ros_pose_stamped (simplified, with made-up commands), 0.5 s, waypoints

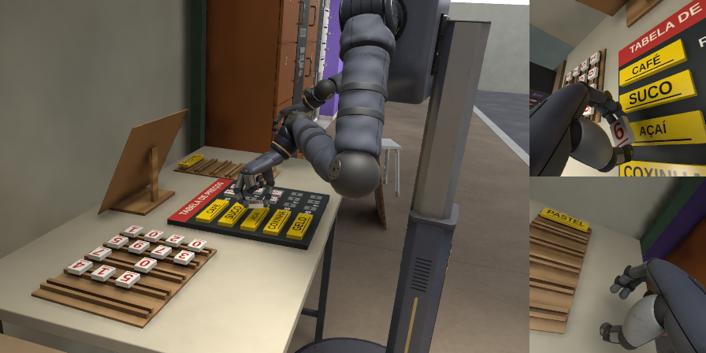R 460 -298 978, 11 21 -97, 99 -9 10, 43, tips 15 18 125, 24 75 126, 6 76 125, -10 40 66, -22 39 59. L 297 242 928, -12 18 -98, -82 -57 -1, 34, tips 14 -21 125, 23 -70 125, 6 -70 125, -10 -43 56, -22 -42 51. Base. Camera -164 1169 1344, 40 -86 -32, -89 -44 6
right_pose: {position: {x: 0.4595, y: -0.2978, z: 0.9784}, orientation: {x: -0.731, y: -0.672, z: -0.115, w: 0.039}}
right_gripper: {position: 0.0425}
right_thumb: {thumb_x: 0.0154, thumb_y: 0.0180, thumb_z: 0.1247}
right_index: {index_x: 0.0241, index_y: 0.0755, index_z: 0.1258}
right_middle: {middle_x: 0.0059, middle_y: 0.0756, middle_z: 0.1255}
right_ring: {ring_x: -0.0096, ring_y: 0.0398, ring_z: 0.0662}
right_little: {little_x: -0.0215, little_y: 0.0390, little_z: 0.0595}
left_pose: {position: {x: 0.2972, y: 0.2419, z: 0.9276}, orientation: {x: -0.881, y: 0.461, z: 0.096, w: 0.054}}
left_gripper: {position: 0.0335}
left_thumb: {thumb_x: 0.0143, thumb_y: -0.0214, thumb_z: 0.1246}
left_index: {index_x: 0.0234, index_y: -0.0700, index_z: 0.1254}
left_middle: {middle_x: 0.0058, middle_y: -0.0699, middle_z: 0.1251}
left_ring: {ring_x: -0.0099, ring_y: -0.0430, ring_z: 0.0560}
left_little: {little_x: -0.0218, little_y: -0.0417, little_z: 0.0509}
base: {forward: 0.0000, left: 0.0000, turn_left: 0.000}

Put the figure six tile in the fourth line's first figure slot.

right_pose: {position: {x: 0.4596, y: -0.2980, z: 0.9787}, orientation: {x: -0.731, y: -0.672, z: -0.115, w: 0.039}}
right_gripper: {position: 0.0427}
right_thumb: {thumb_x: 0.0153, thumb_y: 0.0180, thumb_z: 0.1246}
right_index: {index_x: 0.0240, index_y: 0.0747, index_z: 0.1258}
right_middle: {middle_x: 0.0060, middle_y: 0.0758, middle_z: 0.1254}
right_ring: {ring_x: -0.0096, ring_y: 0.0399, ring_z: 0.0663}
right_little: {little_x: -0.0214, little_y: 0.0390, little_z: 0.0595}
left_pose: {position: {x: 0.2763, y: 0.1195, z: 0.9246}, orientation: {x: -0.797, y: 0.593, z: 0.089, w: 0.068}}
left_gripper: {position: 0.0187}
left_thumb: {thumb_x: 0.0149, thumb_y: -0.0335, thumb_z: 0.1225}
left_index: {index_x: 0.0229, index_y: -0.0642, index_z: 0.1243}
left_middle: {middle_x: 0.0056, middle_y: -0.0644, middle_z: 0.1233}
left_ring: {ring_x: -0.0100, ring_y: -0.0433, ring_z: 0.0559}
left_little: {little_x: -0.0214, little_y: -0.0417, little_z: 0.0508}
base: {forward: 0.0002, left: 0.0000, turn_left: 0.000}
